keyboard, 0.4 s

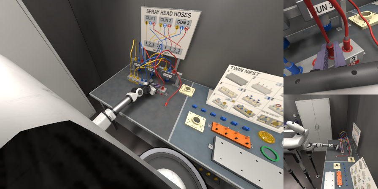R 137 527 573, 76 26 59, 62 -1 -79, 13. Base. Camera 596, 0 74 67, 100 0 0

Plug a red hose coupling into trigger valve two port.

> f9 w1 x13
